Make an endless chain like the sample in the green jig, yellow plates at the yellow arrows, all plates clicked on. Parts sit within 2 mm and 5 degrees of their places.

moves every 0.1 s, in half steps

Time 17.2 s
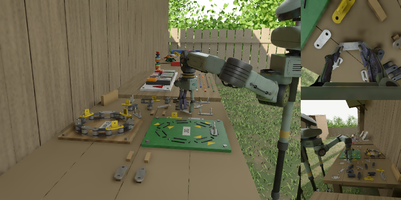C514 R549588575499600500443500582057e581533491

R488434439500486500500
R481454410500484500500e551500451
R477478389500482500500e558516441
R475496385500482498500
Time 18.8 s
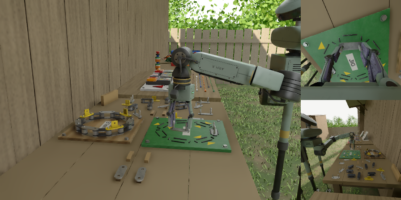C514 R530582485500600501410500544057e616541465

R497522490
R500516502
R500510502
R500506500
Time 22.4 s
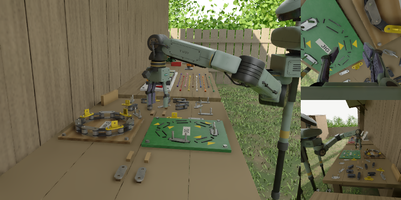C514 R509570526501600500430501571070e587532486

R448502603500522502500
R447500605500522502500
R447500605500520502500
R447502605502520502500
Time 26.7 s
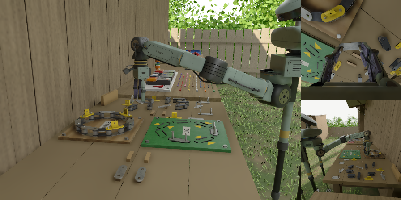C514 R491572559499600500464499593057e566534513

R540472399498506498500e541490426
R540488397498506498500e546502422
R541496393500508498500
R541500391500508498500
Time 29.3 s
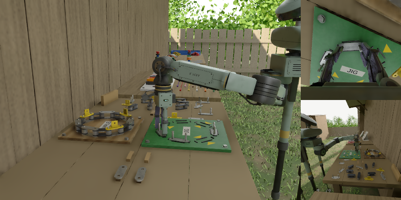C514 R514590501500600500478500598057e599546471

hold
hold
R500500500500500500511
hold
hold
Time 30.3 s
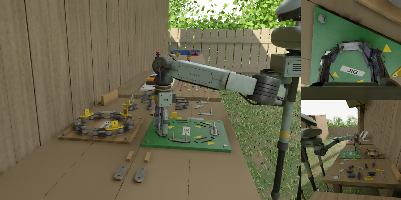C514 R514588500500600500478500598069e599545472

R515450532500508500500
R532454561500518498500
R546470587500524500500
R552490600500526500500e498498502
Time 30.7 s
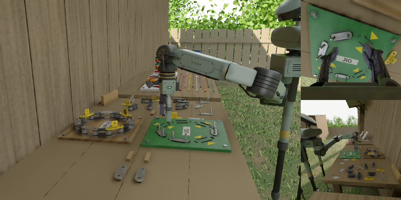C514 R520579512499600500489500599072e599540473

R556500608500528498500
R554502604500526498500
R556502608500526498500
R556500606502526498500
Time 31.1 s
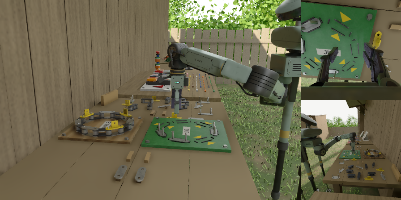C514 R532579535500600499510501600072e596539475

R556500608502528498500
R556500606502528500500
R556502608500528500500
R554500606500526498500
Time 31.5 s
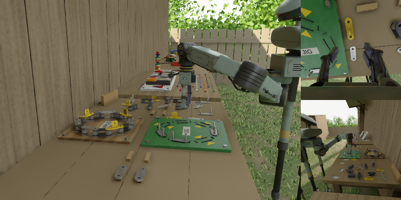C514 R545579559499600499530501595072e589536482

R556500608502526498500
R556500608502526500500
R556500606502526500500
R554500604502526498500e448490575
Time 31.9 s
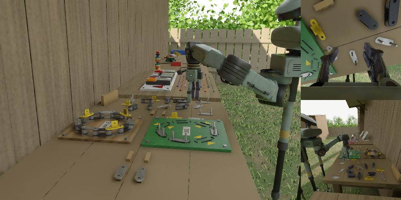C514 R557579582499600499548501588072e578531495

R556500608502528498500e447490587
R554504606500528498500e453488592
R544510585500522500500e458504578
R532518563502516500500e458532562
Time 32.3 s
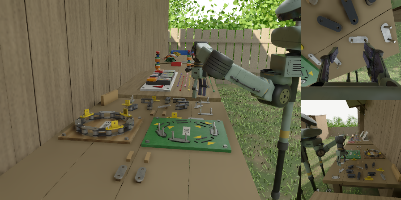C514 R568580604500600499565501576072e567530515

R515522534502510500500e471536533
R505522511
R500518500
R500510500
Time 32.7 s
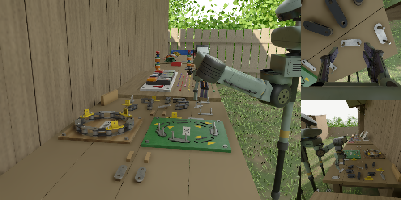C514 R570585608500600500568501573072e563535519

R500506500
hold
hold
hold
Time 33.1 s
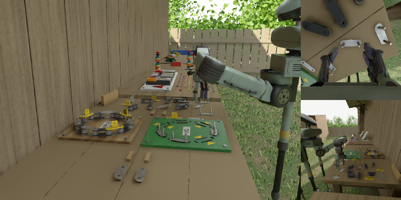C514 R570586608500600500568500573072e563535519

R500512500
R500526500500502500500
R500532500
R500530500
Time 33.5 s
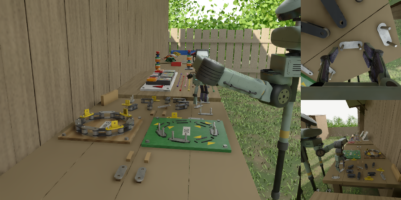C514 R570591608500600500569500573072e563537518

R500520500
R500510500
R500504500
hold
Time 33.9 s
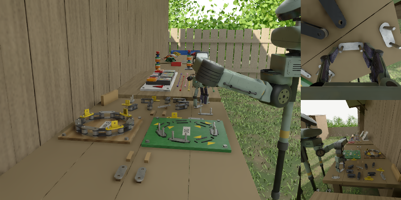C514 R570593608500600500569500573072e562538518

hold
R500498500500500500478
hold
R500500500
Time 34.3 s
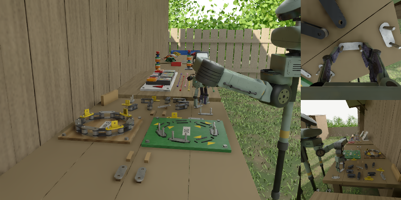C514 R570593608500600500569500573061e562538518

hold
hold
hold
hold
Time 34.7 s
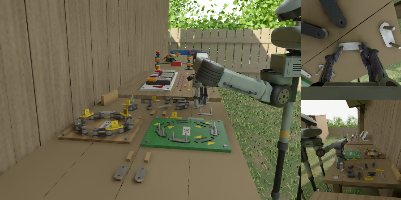C514 R570593608500600500569500573058e562538518

hold
R500500500500500500490
hold
hold
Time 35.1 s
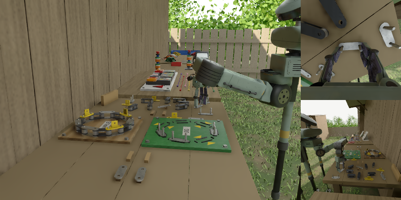C514 R570593608500600500569500573057e562538518

hold
hold
R500480498500504500500
R497456494500510500500
R487438471500518498500
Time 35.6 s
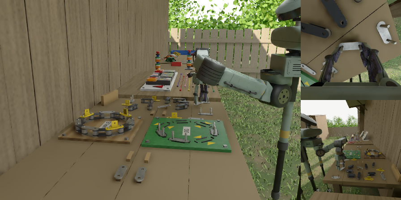C514 R570587607500600500572500569057e563537518

R475434443500524498500
R462454416500528500500
R455480401500530500500e543510412
R452494393498532500500e551512409
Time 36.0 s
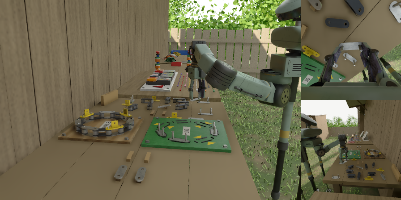C514 R561578588500600501585499552057e570538502

R452498391498532500500e561502414
R451502389498532500500e569498416
R450502391498530502500e567496430
R450500393500530502500e564500440
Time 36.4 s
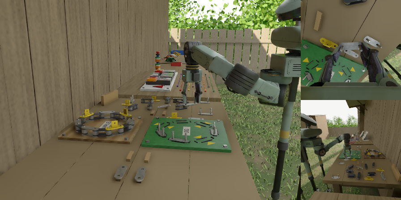C514 R551578564500600500595500530057e584539485

R450500393500532500500e563498448
R451500389498532500500e559498456
R452504395498530502500e551494467
R462514414498528502500e537506473
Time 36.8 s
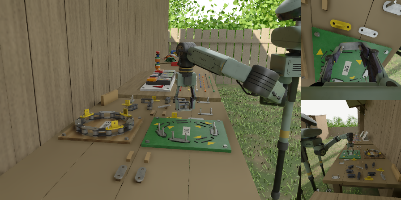C514 R540579540500600500600500508057e597539475

R472526437498522500500e520522480
R485528468500512500500
R495524491
R500516502
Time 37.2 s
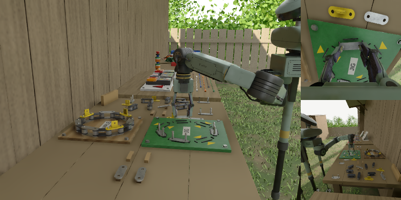C514 R538585534500600500600500500057e600543471

R500510502
R500506502
hold
hold
hold
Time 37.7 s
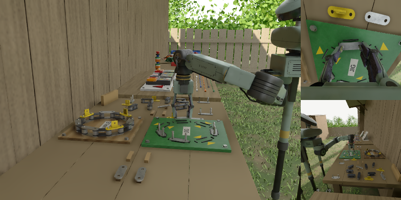C514 R538586535500600500600500500057e600544471

R500506500
R500514500
R500518500
R500516500
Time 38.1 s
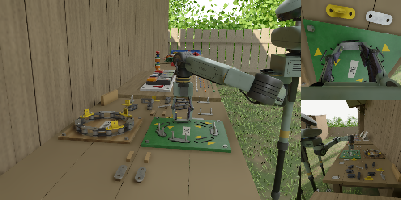C514 R538589535500600500600500500057e600545471

R500512500
R500508500
hold
R500502500
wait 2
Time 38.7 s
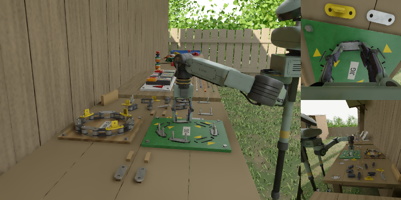C514 R538590534500600500600500500057e600546471

hold
R500500500500500500512
hold
hold
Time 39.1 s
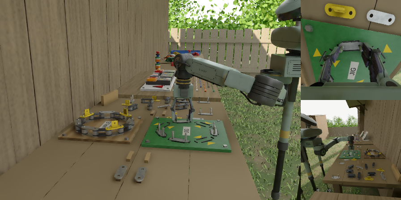C514 R538590534500600500600500500068e600546471

hold
hold
hold
R500480500
R504460504
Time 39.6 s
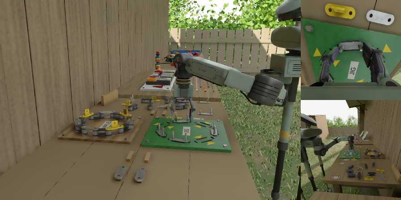C514 R538588534500600500600500500070e600545471

R520452522500504500500
R540454544500506500500
R558470564500510500500
R569490577500512498500
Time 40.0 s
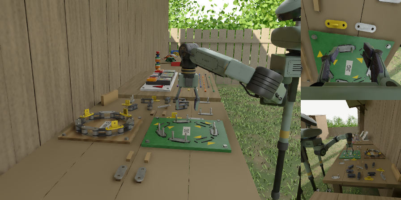C514 R546579543499600500600501495069e599540473

R576500584500512498500
R576502584500510500500
R578500584500512500500
R576502584500512498500
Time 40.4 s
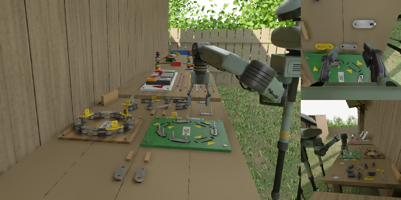C514 R562579561499600499599501487069e594535479

R562510568502510498500
R543518548502508498500
R524522526
R507524509
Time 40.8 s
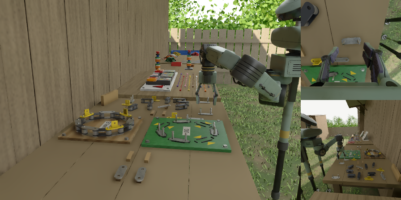C514 R572582572500600500598500481069e589532484

R500518502
R500510500
R500506500
hold
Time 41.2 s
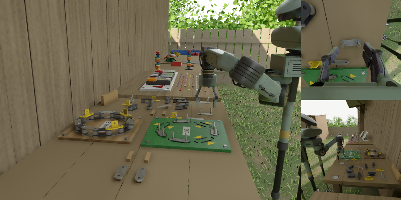C514 R572585573500600500598500481069e588533484

hold
hold
R500512500
R500526500
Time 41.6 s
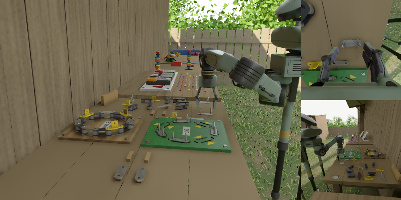C514 R572587572500600500598500481069e588534484

R500532500
R500530500
R500522500
R500512500
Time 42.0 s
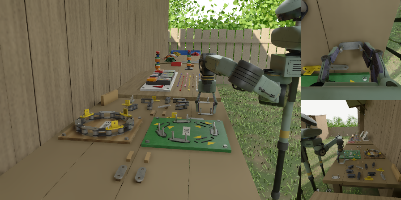C514 R572593572500600500598500481070e587536483

R500504500
hold
R500500500500498500480
R500500500
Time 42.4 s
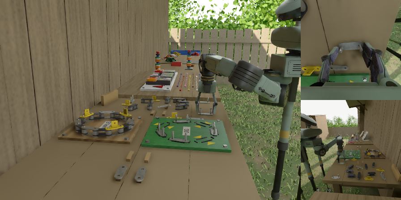C514 R572593572500600500598500482067e587536483

R500500500500500500500
hold
hold
hold
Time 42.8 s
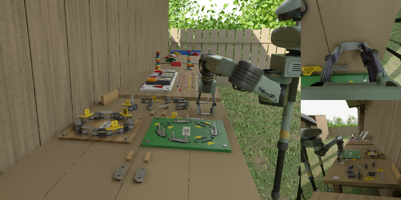C514 R572593572500600500598500482058e587536483

hold
hold
hold
hold
R500478498500498500500
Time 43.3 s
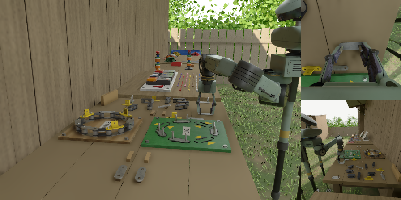C514 R572593572500600500598500482057e587536483

R499454494500494500500
R495436471500488500500
R490430443500484500500
R483446412500480500500
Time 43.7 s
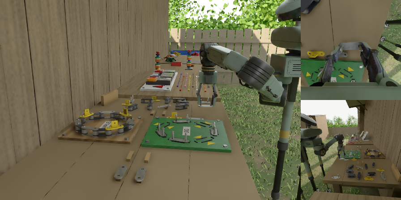C514 R570579564499600501600501491057e594533479

R478472393498478500500
R477492385498478498500
R476500381498478500500e587524450
R476502381498478500500e600494464
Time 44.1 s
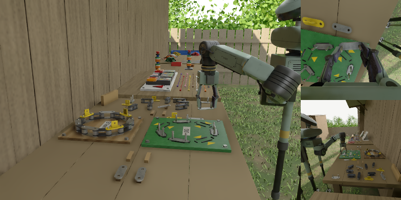C514 R565577539500600501600500508057e612539467

R476500381498480500500e591496473
R477500383498480500500e578502480
R476502381498478500500e575488489
R476502381498478500500e563490492
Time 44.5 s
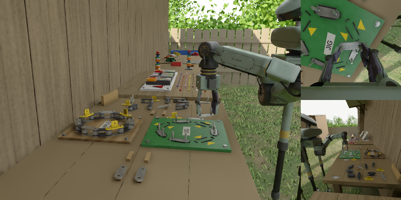C514 R560577513501600501597499524057e630538463

R475502383498478502500
R475504383498478502500
R477508385498480500500
R483522410498482500500
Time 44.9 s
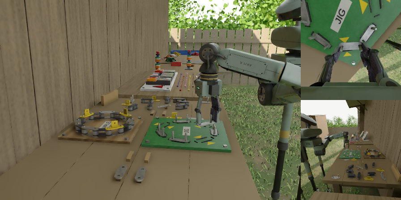C514 R556578488500600501592499539057e638540461

R486536440498486502500e514502499
R491536469e514488503
R497526490498498500500e510486503
R500518500e506494501
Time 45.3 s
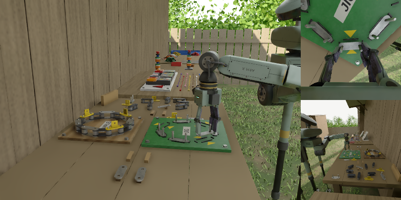C514 R554585483500600500590500543057e640539461

R500512500
R500506500
hold
hold
hold
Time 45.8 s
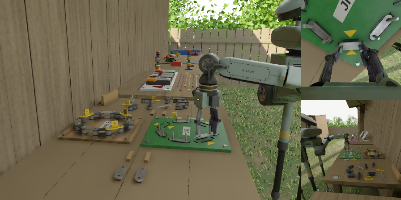C514 R554586483500600500590500543057e641539461

R500506500
R500514500
R500518500
R500516500
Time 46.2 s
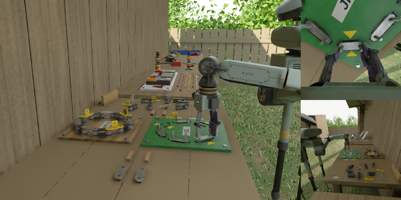C514 R554589483500600500590500543057e641541461

R500512500
R500508500
hold
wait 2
R500500500500500500512
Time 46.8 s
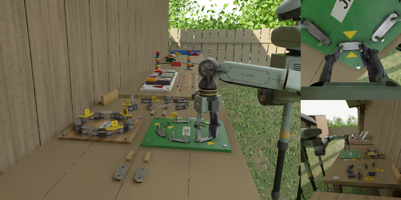C514 R554590483500600500590500543057e641541460

hold
hold
hold
hold
